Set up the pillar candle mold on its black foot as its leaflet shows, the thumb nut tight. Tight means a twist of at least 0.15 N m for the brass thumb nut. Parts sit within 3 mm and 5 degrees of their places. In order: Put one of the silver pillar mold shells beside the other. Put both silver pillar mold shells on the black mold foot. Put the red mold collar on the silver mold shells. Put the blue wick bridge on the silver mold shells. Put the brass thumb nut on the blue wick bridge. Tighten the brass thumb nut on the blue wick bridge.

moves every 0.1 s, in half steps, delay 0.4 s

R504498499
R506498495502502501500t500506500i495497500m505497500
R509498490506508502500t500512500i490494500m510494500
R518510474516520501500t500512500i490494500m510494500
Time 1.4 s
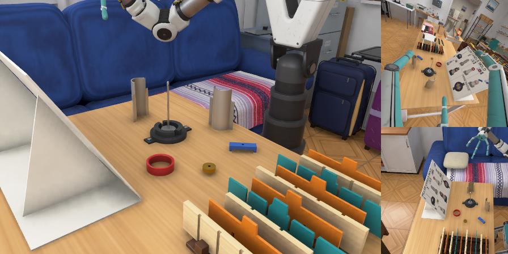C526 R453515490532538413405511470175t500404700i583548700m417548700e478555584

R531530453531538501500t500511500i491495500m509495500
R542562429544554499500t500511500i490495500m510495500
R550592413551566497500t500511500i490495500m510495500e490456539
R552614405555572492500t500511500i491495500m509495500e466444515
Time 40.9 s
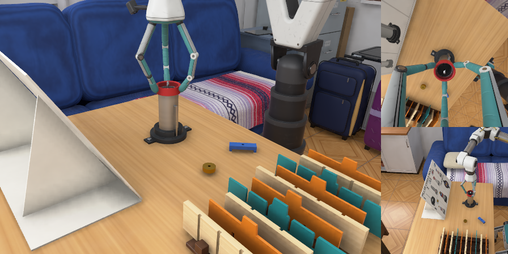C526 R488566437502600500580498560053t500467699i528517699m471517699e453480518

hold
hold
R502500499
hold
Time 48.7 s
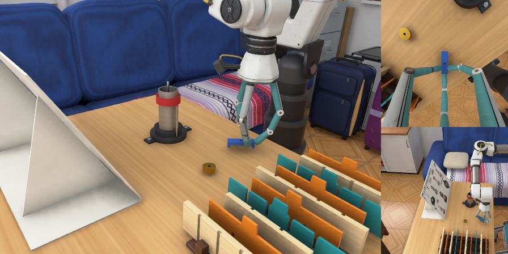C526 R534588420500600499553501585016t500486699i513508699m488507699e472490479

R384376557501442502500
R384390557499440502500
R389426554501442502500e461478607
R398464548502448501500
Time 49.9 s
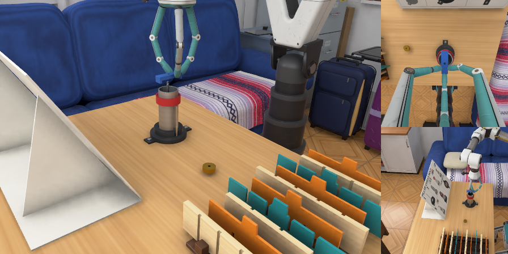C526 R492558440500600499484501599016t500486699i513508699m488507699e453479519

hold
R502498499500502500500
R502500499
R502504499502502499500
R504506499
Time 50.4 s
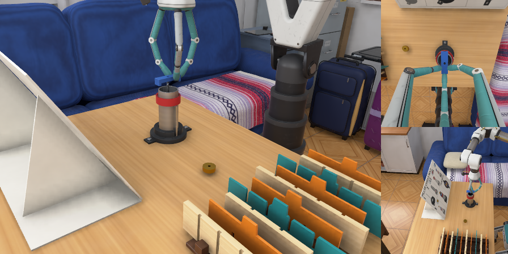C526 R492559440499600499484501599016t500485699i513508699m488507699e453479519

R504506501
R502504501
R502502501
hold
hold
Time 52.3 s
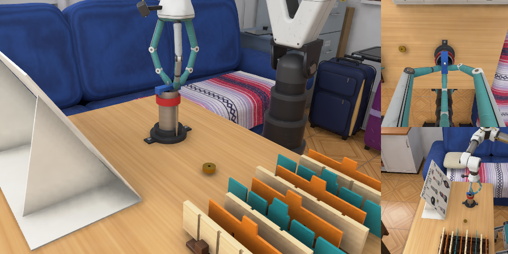C526 R492565440500600500485500599016t500485699i513508699m488507699e452482518

Rt500501500i500500501m501500500
Rt500499500i501500500m499501500
Rt500498500i501501500m499501500
Rt500498500i501501500m498501500
Rt500497500i502501500m498501500
Rt500497500i503501500m497501500
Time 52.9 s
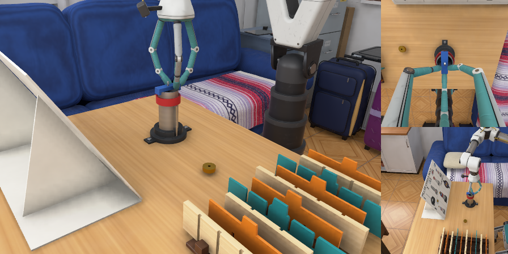C526 R492565440500600500485500599019t500484699i515508700m487507699e452482518

Rt500497500m496502500
Ri502501500
hold
Rt500499500
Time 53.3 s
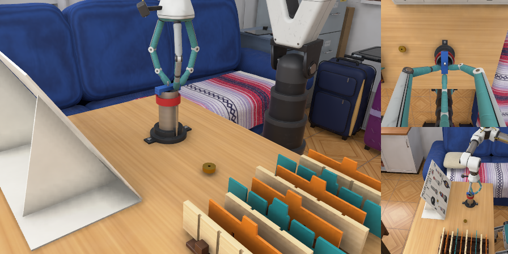C526 R492565440500600500485500599023t500482699i516509699m486508699e452482518

hold
R502492501
R502482501
R504466499500498500500t500494500i505503500m494504500
R506448494500494500500t500493500i506504500
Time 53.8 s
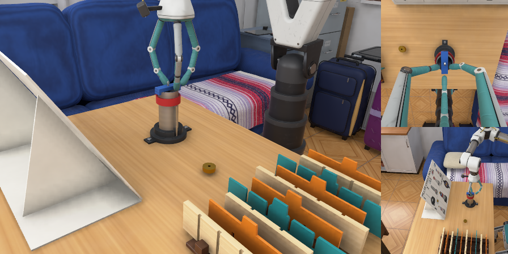C526 R492565440500600500485500599030t500479699i519510699m482510699e452482518

R513446479500480500500
R521460458500458500500
R533484433500432500500e523498432
R542506410500408500500e532508409
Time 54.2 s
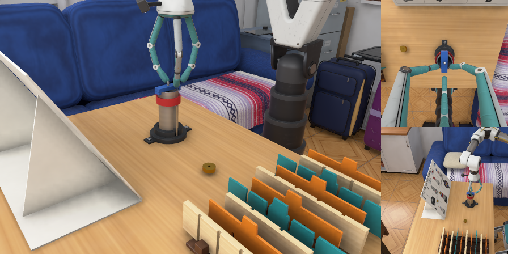C526 R492560440500600500484500599040t500473699i522513700m477513699e453480518

R548536397500394500500
R550570392500386500500
R550600390499384502500
R550618390498384501500
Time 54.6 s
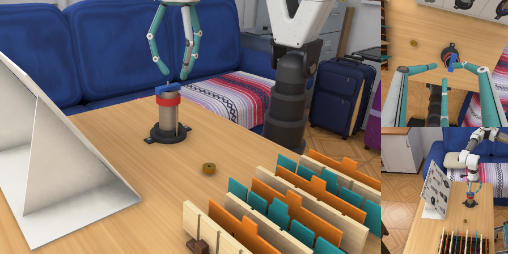C526 R495556433500600500460500592044t500471699i525514700m476514699e454479513

R551616394498388501500
R547598401498394499500
R539570420498414499500
R528538444496440501500
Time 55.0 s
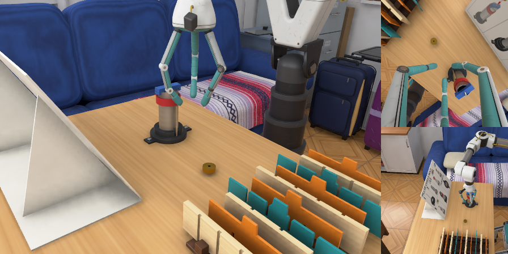C526 R504570413500600501410500543044t500471699i525514700m476514699e464488491

R516516469496464501500
R508504486
hold
hold
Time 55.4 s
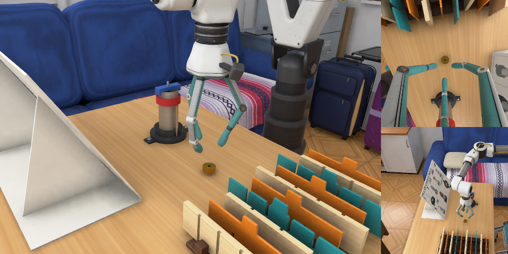C526 R510584399500600501400500493044t500471699i525514700m476514699e474497478

hold
hold
R502512501t500502500i498498500m502499500
R502526501502500501500t500504500i497498500m503498500
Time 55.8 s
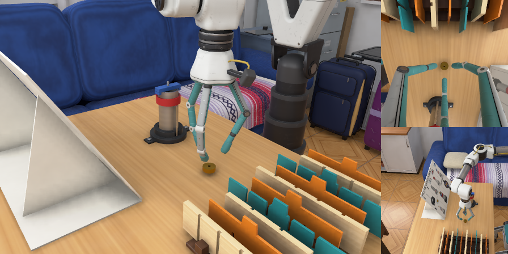C526 R511585397500600500401500485044t500471699i525514700m476514699e474498477

R504544501t500500501i499499500m500499500
R504552501t500504499i494497498m506496499
R504544501t500502500i499500500m501499500
R502530501t500504499i495497499m504498499
R502514499t500500501i502501501m498501501
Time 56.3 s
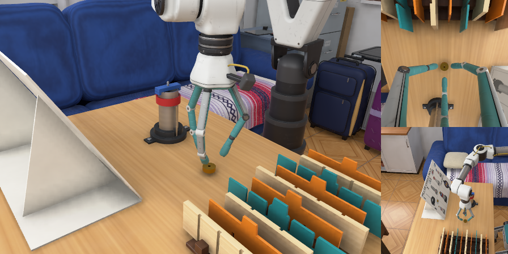C526 R511587397500600500401500485039t500474699i522513699m478513699e475499477

hold
hold
Rt500503500i498499500m502499500
R502498501t500506500i493496500m505498500
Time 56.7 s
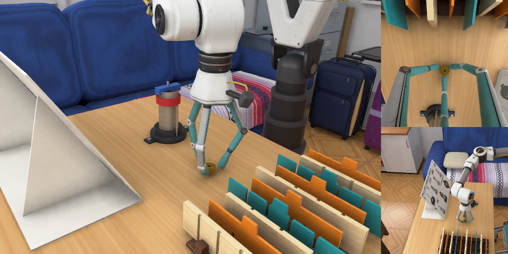C526 R511594397500600501401500485032t500477699i519511699m480511699e476503476

Ri492495500
Rt500505500i496498500m504498500
Rt500501500i499500500m501499500
Rt500506498i494496498m507496498
Rt500510496i488492495m512493495
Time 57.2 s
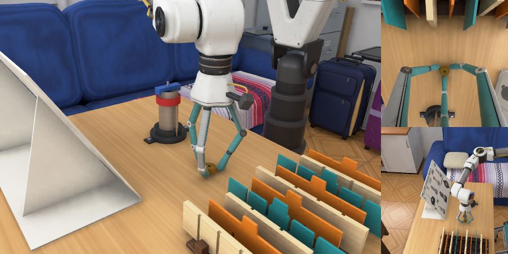C526 R511595397500600501401500485027t500480700i517510699m482510699e476504476

Rt500509497m512493496
Ri489493496
Ri489494496
hold
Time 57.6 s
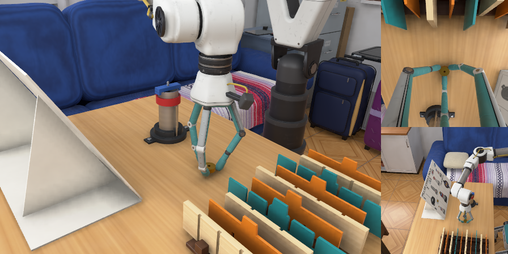C526 R511595397500600500401500485024t500483699i516509700m483510699e476504476

hold
R502490501
R500478506500496500500
R489446522500480500500
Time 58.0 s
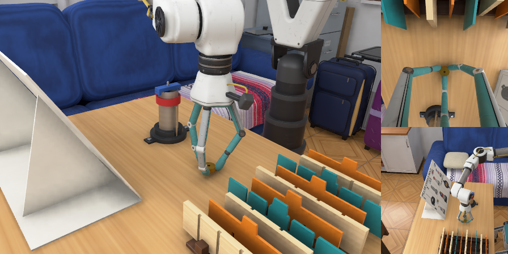C526 R511595397500600500401500485023t500483699i515509699m484510699e476504476

R478416544500460500500
R461384572500434500500
R450368598500412500500
R439362613500398500500
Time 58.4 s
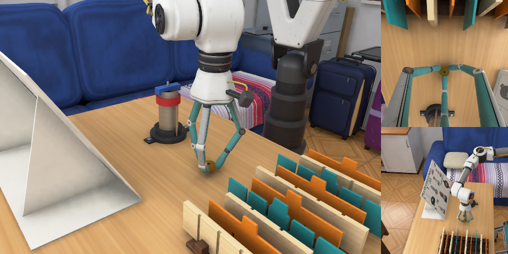C526 R511592398500600500402500482023t500483699i515509699m484510699e474502477

R436366621502390501500t500510497i487492495m514492495
R436388623502388501500t500511497i486492495m515491494e441446624
R437416619504390501500i485491495m516491494e451460621
R446456603504406499500
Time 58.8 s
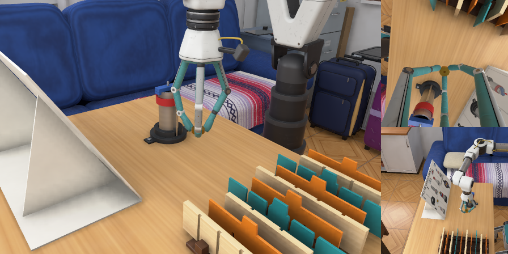C526 R504575409500600499414499449023t500483699i515509699m484510699e467494486

R459488580504426499500i485491494
R477506549502454499500
R489510524502476501500
R497506510502490501500t500508498i490495497m511493496
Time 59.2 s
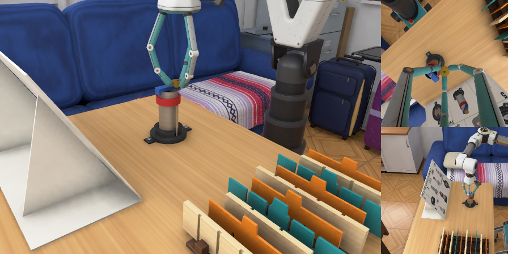C526 R492557430499600499466499406023t500483699i515509699m484510699e454483511

R501502502
hold
hold
hold
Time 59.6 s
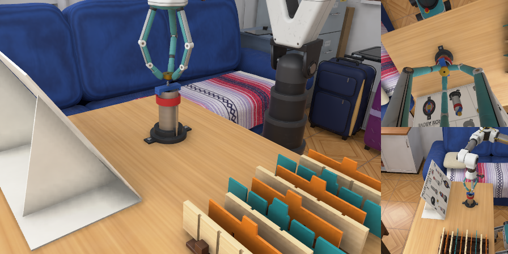C526 R488558437500600500485500401023t500483699i514508699m484510699e452485517

R502500499
R502502499501500498500
R502506499
R502510501
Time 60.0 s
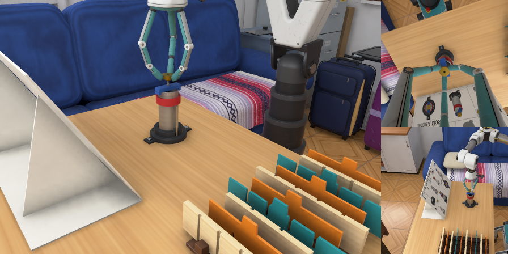C526 R488559437500600500486500401023t500482699i515509699m483509699e452485517

R502512501t500508498i490493496m512495496
hold
R504506499
hold
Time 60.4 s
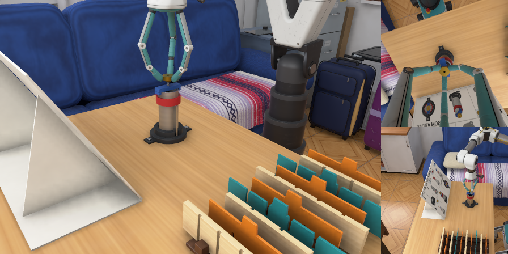C526 R488560437501600501486501401023t500482699i515509699m483509699e452486517

hold
R502500501499544502500
R502500501501588502500
R502498501501624502500i488495496m511491496
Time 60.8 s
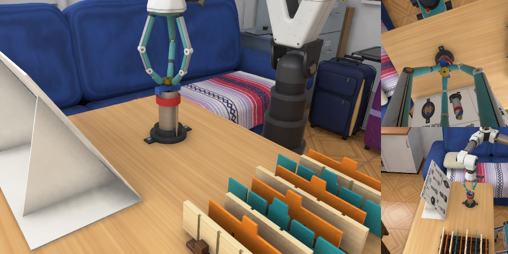C526 R488561437501600501486501401023t500483699i515508699m484510699e452486517

R504500499502636501500t500509497i485495495m512489495e501488502
R502500499500640500500t500510497i483494495m513488495
R502498501500642500500t500511496i483493494m515489494
R504500501499642502500
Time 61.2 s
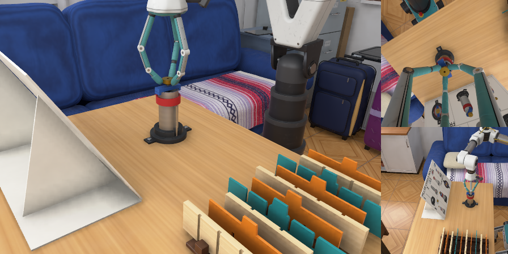C526 R488561437500600501451501413023t500483699i516508699m485511699e452486517

R502500501501642502500t500510497i483493494
R504498501501642502500i483494494e498492506
R504498501500642500500
R503498503500642500500e501486504
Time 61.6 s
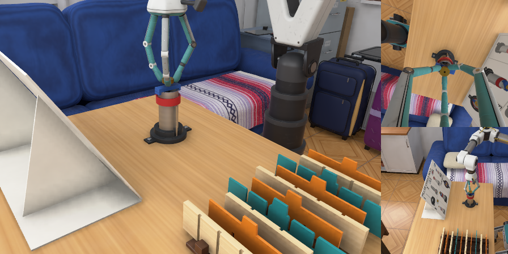C526 R488561437501600501403501474022t500484699i516508699m484510699e452484517

R503498503500644500500
R503498503502644501500
R504500501502642501500
R504500501502642501500i481495494m514491495e502488499
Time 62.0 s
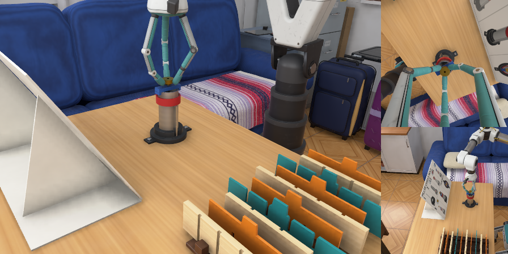C526 R488561437501600500414500551023t500483699i516508699m484510699e452483517

R506500502502642501500
R506498502501642502500
R506500502501642502500
R506500502500642500500
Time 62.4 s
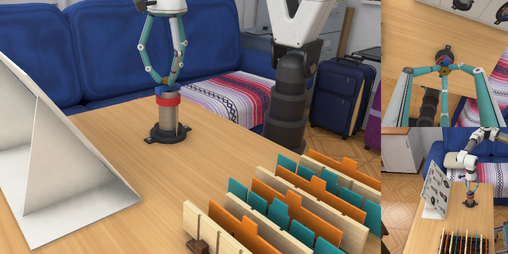C526 R488561437501600501477500597023t500483699i516508699m485510699e453480517

R506500502500642500500e505480504
R506500502500642500500
R506498500502642501500
R506500500502642501500
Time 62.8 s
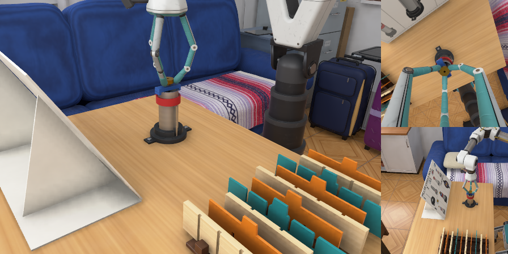C526 R488562437500600501554499584023t500483699i515509699m485510699e453478517

R504500499502642501500i484493494
R504500499500642500500e507480498
R504500499500642500500
R504500499500642500500
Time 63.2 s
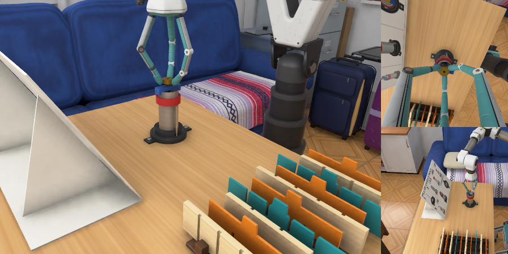C526 R488562437500600501598499520023t500482699i514509699m484510699e454474517

R504500499502636501500t500509497i488495496m511492496
R502500499502600501500t500503499i496498499m504497499
R502500499502558501500t500499500i501500500m500501500
Rt500498500i501501500m500501500
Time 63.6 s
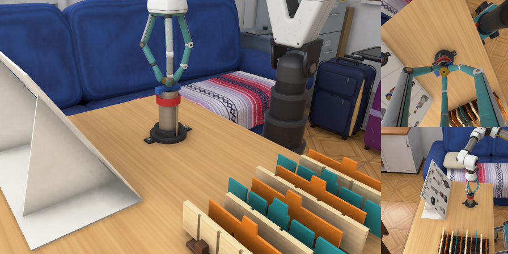C526 R488562437501600500582500443022t500482699i514509699m484510699e455471517

R502500501500508500500t500498500i501502500m499501500
Rt500498500i501502500m498500500
Rt500497500i503502500m497501500
hold
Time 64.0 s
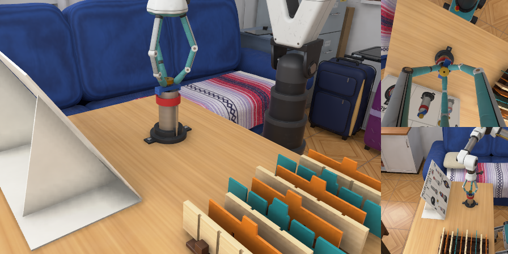C526 R488562437501600501550501414026t500481699i516509699m483511699e456469516

Rt500498500i503501500
R504496499500476500500t500498500
R504496499500432500500i502500500
R502498499498390499500m499500500
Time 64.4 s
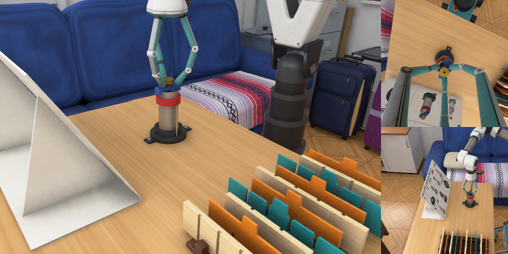C526 R488562437501600501549500413031t500478699i518511699m480512699e456469517

R502498499498366499500e492522506
R502498501498356499500
R502496501500352500500
R504498499500352500500
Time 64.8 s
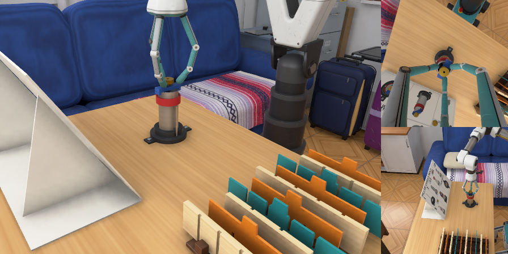C526 R488562437501600501573500431035t500476699i521512699m479512699e455471517

R502498499499352502500e496518501
R502498499498352499500
R502496501498352499500
R502496501500352500500
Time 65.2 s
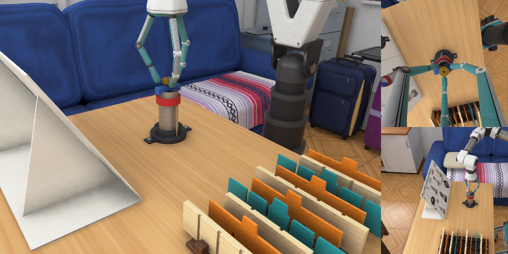C526 R488562437501600501600499506036t500476699i521512699m479512699e454474517

R502498499500352500500e496518501
R504498499500352500500
R504498499500352500500
R502496501498352499500e496512507
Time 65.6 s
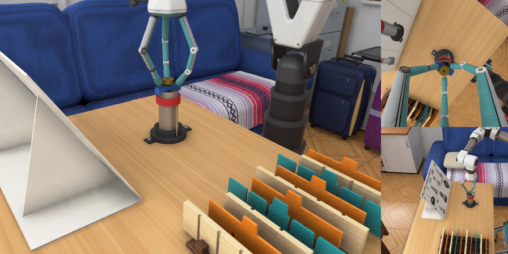C526 R488561437501600501563499578036t500476699i521512699m479512699e453477518

R502496501498352499500
R502496501498352499500
R504500501500352500500
R502498499500352500500
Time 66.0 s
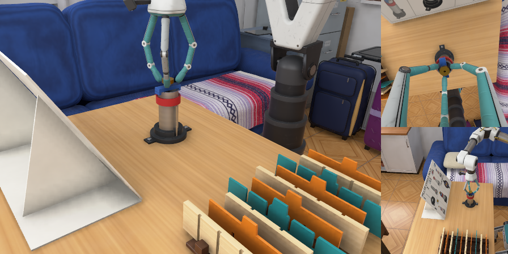C526 R488562437500600501495499600036t500476699i521512699m479512699e453479517

R502498499500352500500e498514501
R502498499500352500500
R502496499499352502500
R502496499500352500500
